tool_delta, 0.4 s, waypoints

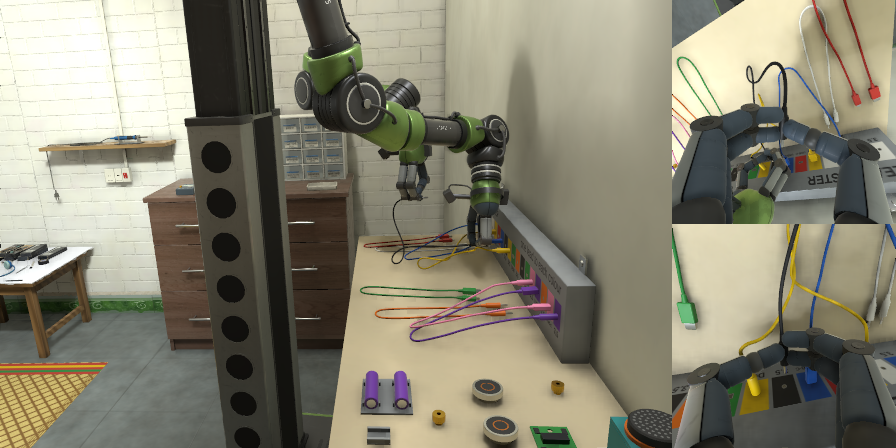R 289 366 1064, -5 99 16, 7 -15 99, 0, tips 0 -8 126, 12 7 130, -12 9 130. L 172 284 1174, 2 99 -11, 53 8 84, 0, tips 0 7 125, 12 -9 130, -12 -10 130. Base. Camera 1225, -1 27 96, 100 5 0

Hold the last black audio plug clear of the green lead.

R496499501500500500500t500517488i500485490m500483488 L500499501500500500500t500484488i500516490m500517490 B500500500
